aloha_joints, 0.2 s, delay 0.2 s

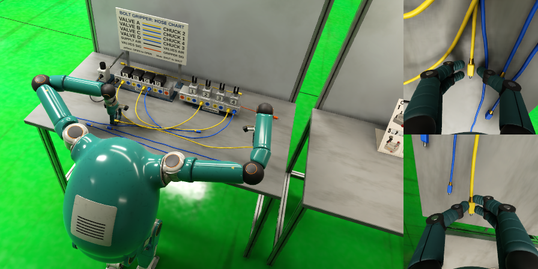R joints 133 118 -86 96 101 -105 -9, 409 -546 115, 2 -6 -100, 96 29 0, 6, tips 0 -11 145, 12 11 146, -12 13 147. L joints 130 89 -85 138 96 -82 86, 410 216 20, 17 2 -98, -97 -15 -17, 22, tips 0 20 145, 12 -19 146, -12 -19 146. Torso joints 322. Base. Camera -707 -496 1293, 67 14 -73, 29 -95 8
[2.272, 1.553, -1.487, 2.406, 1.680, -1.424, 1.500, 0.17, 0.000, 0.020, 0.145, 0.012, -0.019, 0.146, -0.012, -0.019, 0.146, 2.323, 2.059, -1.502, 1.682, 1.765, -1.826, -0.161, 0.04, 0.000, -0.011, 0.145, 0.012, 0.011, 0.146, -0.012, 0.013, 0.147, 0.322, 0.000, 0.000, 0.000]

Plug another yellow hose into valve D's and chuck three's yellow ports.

[2.262, 1.440, -1.502, 2.244, 1.816, -1.508, 1.433, 0.19, 0.000, 0.022, 0.146, 0.012, -0.019, 0.147, -0.012, -0.019, 0.146, 2.324, 2.059, -1.501, 1.682, 1.766, -1.826, -0.161, 0.00, 0.000, 0.009, 0.135, 0.012, -0.002, 0.140, -0.012, -0.005, 0.139, 0.322, 0.000, 0.000, 0.000]
